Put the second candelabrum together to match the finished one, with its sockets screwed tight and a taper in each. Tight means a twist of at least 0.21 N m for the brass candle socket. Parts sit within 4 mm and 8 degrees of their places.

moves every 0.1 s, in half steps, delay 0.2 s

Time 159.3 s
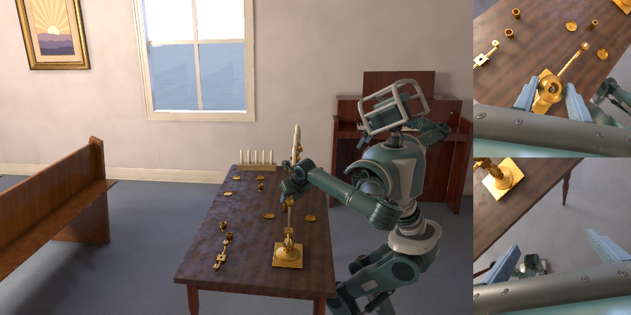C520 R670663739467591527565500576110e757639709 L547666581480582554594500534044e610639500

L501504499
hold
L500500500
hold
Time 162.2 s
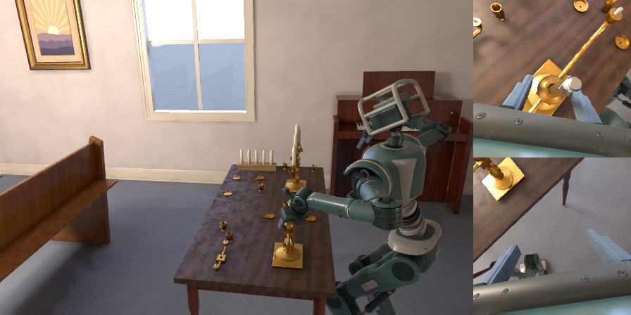C520 R670663739467591527565500576110e757639709 L547694582480582554594500534062e611639500

L506484489499504499500
L505468476494508497500
L501450458489518497500
L484448449486524497500
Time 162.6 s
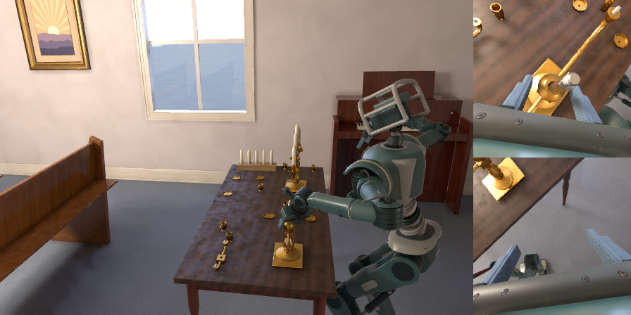C520 R670663739467591527565500576110e757639709 L548690579483583553595500531062e613639500

L447470454485524496500
L416502468485522496500
L401528481489518497500
L400540489490516498500
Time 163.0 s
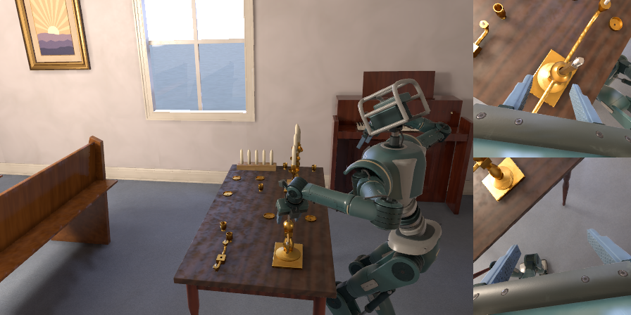C520 R670663739467591527565501576110e757639709 L540683570492588546599500516062e603639502

L398544490490514501500
L397544491490512501500
L397544491490512501500
L397546494490514501500
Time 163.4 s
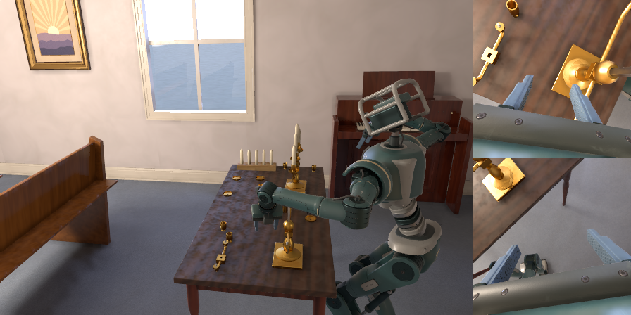C520 R670663739467591527565501576110e757639709 L518691567499591541600500504062e582642510

L397550497490514501500
L402554503489514503500
L408562514489514503500
L419568528489514503500
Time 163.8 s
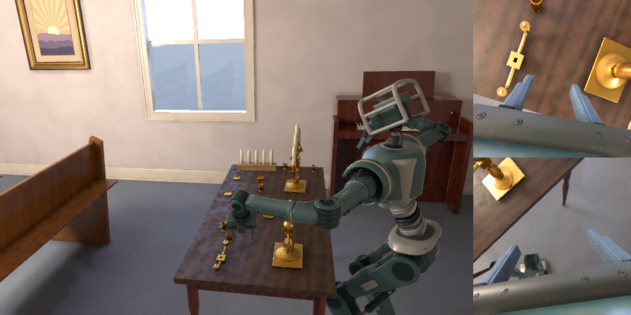C520 R670663739467591527565501576110e757639709 L496701566503594535600499494062e563651524

L437572541490512504500e439528592
L455564543491510503500
L473546535494506503500
L487530524496504501500
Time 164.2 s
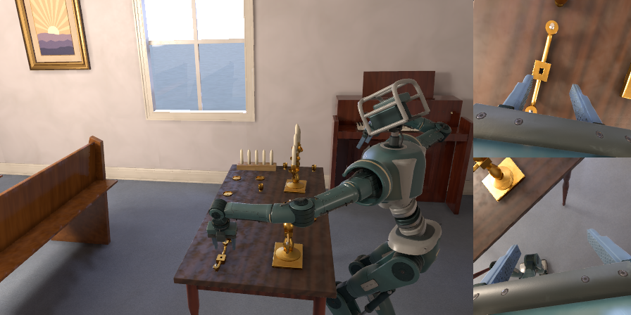C520 R670663739467591527565500576110e757639709 L481716573506596528599499484062e550657544

L494514508497502503500
hold
hold
hold
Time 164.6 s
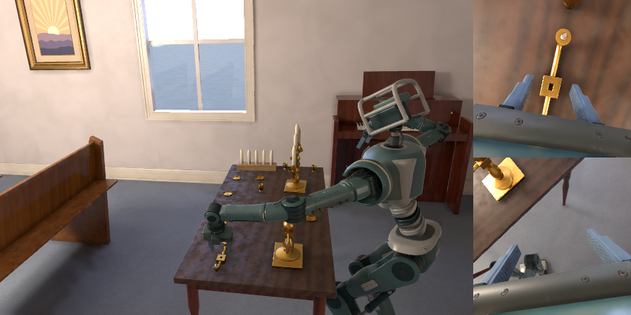C520 R670663739467591527565500576110e757639709 L478721577505597525598499481062e548659549

L501510496500500500490
L500520492500498500500
L499528490
L499534493
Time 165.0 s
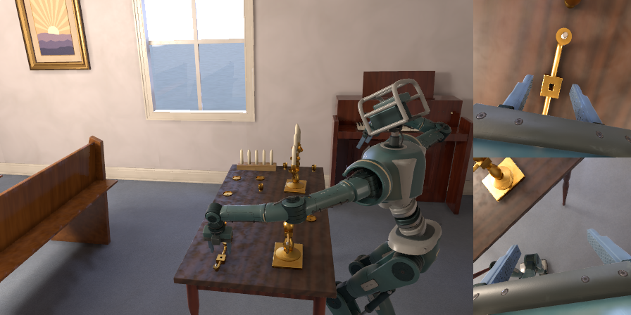C520 R670663739467591527565501576110e757639709 L479722576505597525598500481055e549660548

L500532494
L501524499
L500512500
hold
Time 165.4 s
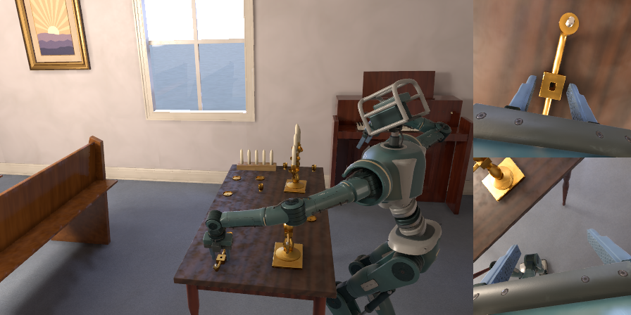C520 R670663739467591527565500576110e757639709 L478729575505597525598500482052e549662550

hold
hold
L500500500500500500460
L500500500500500500460
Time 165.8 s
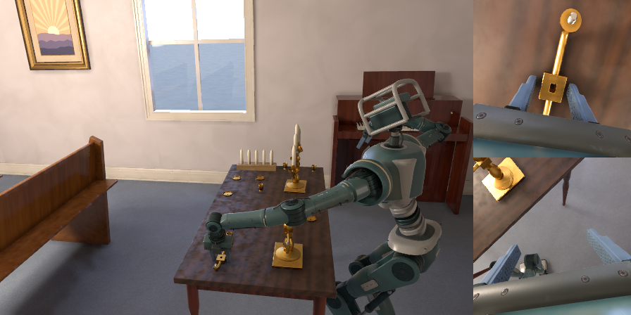C520 R670663739467591527565500576110e757639709 L478730575505597525598500482052e548663550

L500500500500500500460
L500500500500500500461
hold
hold
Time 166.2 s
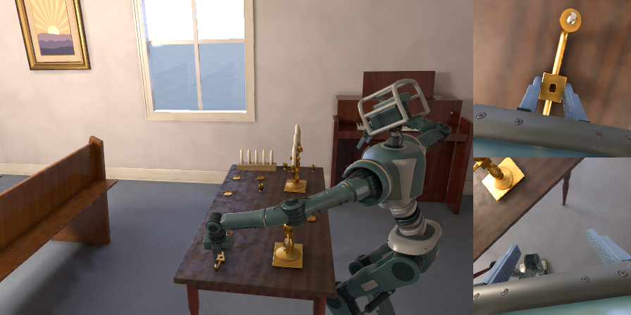C520 R670663739467591527565500576110e757639709 L478730575505597525598500482034e548663550

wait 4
L500498500
L500486500
L503470500
L517446500
L534426501
L554420498
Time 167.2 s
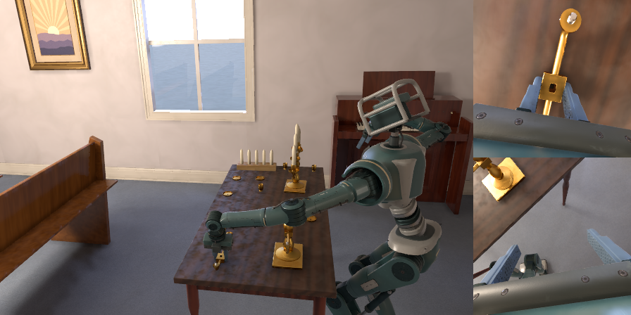C520 R670663739467591527565500576110e757639709 L480724575505597525598500482034e550660546

L569424500
L578426500
L578426500
L575426500
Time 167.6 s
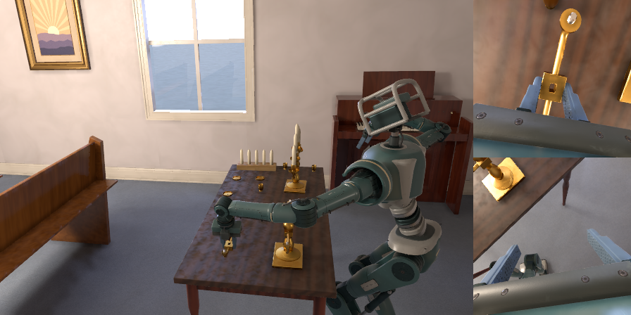C520 R670663739467591527565500576110e757639709 L494708574504597525598500482034e559652529

L575428500
L575428500
L578426500
L578426500500500500500
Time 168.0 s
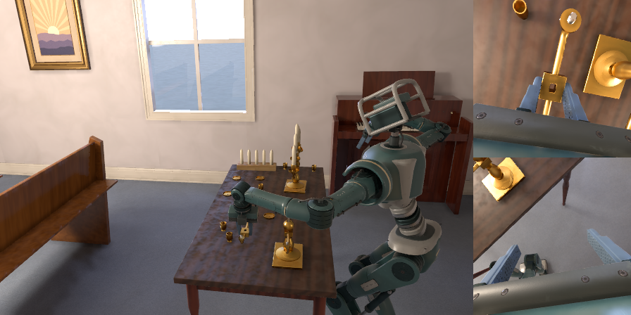C520 R670663739467591527565500576110e757639709 L508695574504597525598500482034e569647518

L575426500
L575428500
L575428500
L578428500e524502485
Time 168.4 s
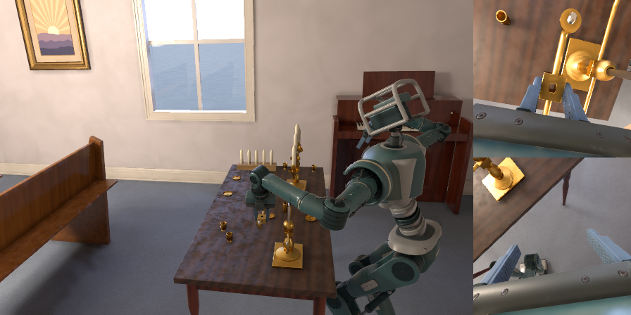C520 R670663739467591527565500576110e757639709 L525679574504597525598501482034e578645512

L578430500
L578442500
L572458500
L548486501
